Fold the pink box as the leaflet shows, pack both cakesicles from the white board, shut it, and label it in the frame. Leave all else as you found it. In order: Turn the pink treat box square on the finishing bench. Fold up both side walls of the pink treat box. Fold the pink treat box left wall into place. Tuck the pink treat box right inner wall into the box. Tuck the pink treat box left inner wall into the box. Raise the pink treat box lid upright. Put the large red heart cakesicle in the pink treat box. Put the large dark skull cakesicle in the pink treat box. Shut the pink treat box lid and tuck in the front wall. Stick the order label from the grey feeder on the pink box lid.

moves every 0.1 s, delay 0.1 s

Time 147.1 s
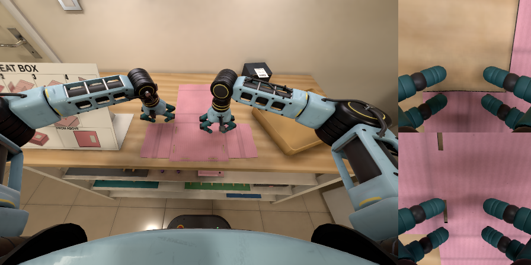C553 R520613339497600500400497496036t519474611i519526610m481526611r481474610e591559299 L455613352502598522600497504035t519525610i519475610m481473611r481526611e395549290 E500554

R554492485500501506500 L484491460488502494500m500501499
R553492485499501505500 L483491460488502494500
R553492485499501505500e542492462 L483491460488503494500
R550491486499502505500e537490462 L484492462489503494500
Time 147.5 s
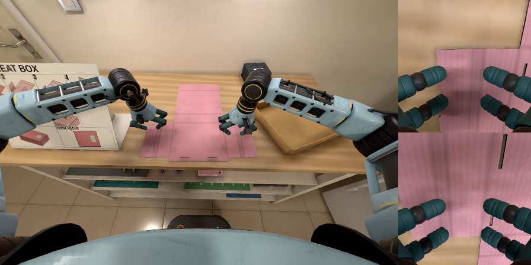C553 R538611334490600501401490498036t518474610i519526610m481526610r481474610e607558287 L450610339509599509600490502035t519525610i519475610m481474610r481526610e387548282 E500554

R536494489 L489494473492502496500
L494497485
hold
R501500500
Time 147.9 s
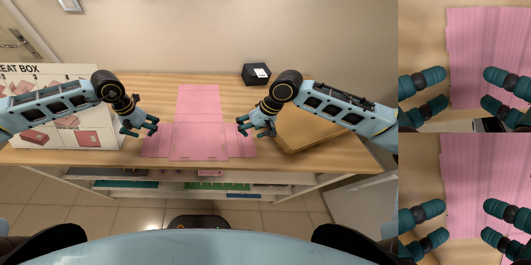C553 R549609332486599500401486499036t518474610i519526610m481526610r481474610e613556280 L446609331514599501599486501035t519525610i519475610m481474610r481526610e383548277 E500554

L500500499499500500500
hold
R500507497 L501507499
R500521496 L501521500500501500500
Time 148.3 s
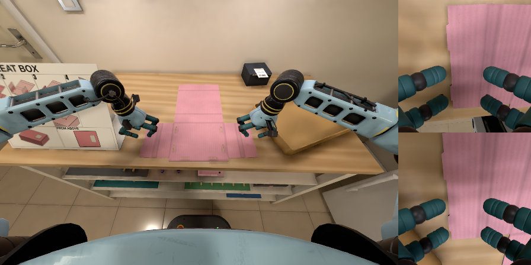C553 R549609332487599500401487499036t518474610i519526610m481526610r481474610e613556280 L447609330514599500599486501035t519525610i519475610m481474610r481526610e384549277 E500554

R499528496500501500500 L502528501
R499525498 L501525500
R499517499 L501517500
R500512498 L500512498
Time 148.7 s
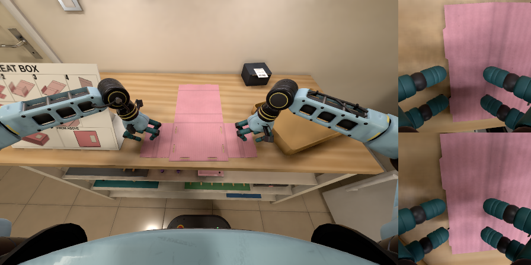C553 R549618331487599500401487500036t518474610i519526610m481526610r481474610e613559280 L447618331514599500599486500035t519525610i519475610m481474610r481526610e385551278 E500554

R499508498 L501508499
R497505499 L503505499
R494504499 L506503499
R493504500500500501500 L508503499
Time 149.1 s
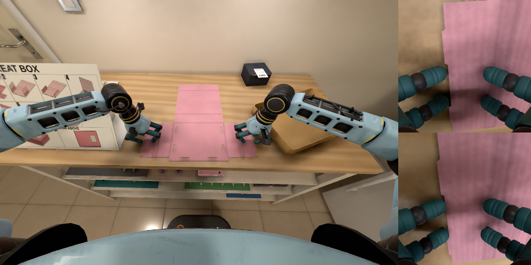C553 R548619331487599500401487500035t518475609i519526610m481526610r481475610e613559281 L447619331514599500599486500035t519525610i519475609m481475609r481526610e385552280 E500554

R494503500 Lm500499501
R495503500r500499501
L504503499m500499501
hold
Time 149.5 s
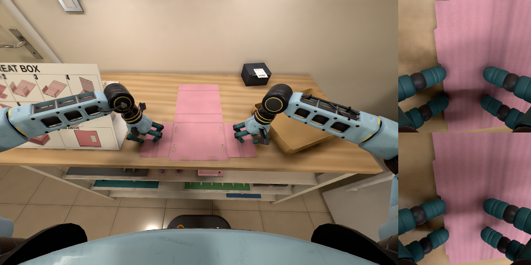C553 R548619332487599500401487500035t518474610i519526610m481526610r481474610e612560282 L449619332513599500599487500035t519525610i519474610m481474610r481526610e386552281 E500554

R496504499
hold
R496503499 L503503499
R496500499 L503500499
R496496499 L503496499
R496493499 L504493499
R496491499 L503491499
R496489499 L504488498e501493502
